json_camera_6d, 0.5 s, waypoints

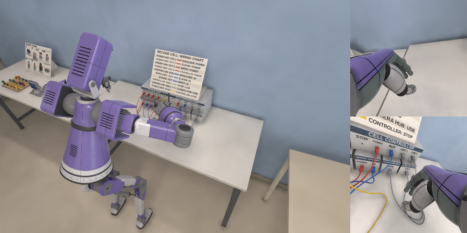R 1 32 1372, -1 64 76, 85 -40 35, 23, tips 15 28 124, 24 66 126, 7 65 125, -10 41 66. L -526 -216 1578, 12 69 72, 22 68 -70, 25, tips 15 -27 125, 23 -67 126, 6 -67 125, -10 -40 66. Base. Camera 1113, -3 -72 -69
{"right": {"position": [0.001, 0.032, 1.372], "rotation": [-0.529, -0.652, 0.544, 0.849, -0.400, 0.346], "gripper": 0.023, "thumb": [0.015, 0.028, 0.124], "index": [0.024, 0.066, 0.126], "middle": [0.007, 0.065, 0.125], "ring": [-0.010, 0.041, 0.066]}, "left": {"position": [-0.526, -0.216, 1.578], "rotation": [0.968, -0.241, 0.068, 0.219, 0.684, -0.696], "gripper": 0.025, "thumb": [0.015, -0.027, 0.125], "index": [0.023, -0.067, 0.126], "middle": [0.006, -0.067, 0.125], "ring": [-0.010, -0.040, 0.066]}, "base": [0.000, 0.000, 0.000]}

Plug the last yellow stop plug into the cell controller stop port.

{"right": {"position": [0.001, 0.033, 1.372], "rotation": [-0.529, -0.652, 0.544, 0.849, -0.399, 0.346], "gripper": 0.023, "thumb": [0.015, 0.029, 0.124], "index": [0.024, 0.065, 0.125], "middle": [0.007, 0.066, 0.125], "ring": [-0.010, 0.041, 0.066]}, "left": {"position": [-0.525, -0.217, 1.578], "rotation": [0.968, -0.241, 0.068, 0.219, 0.684, -0.695], "gripper": 0.025, "thumb": [0.015, -0.026, 0.125], "index": [0.023, -0.067, 0.126], "middle": [0.006, -0.067, 0.125], "ring": [-0.010, -0.040, 0.066]}, "base": [-0.001, 0.073, 0.000]}
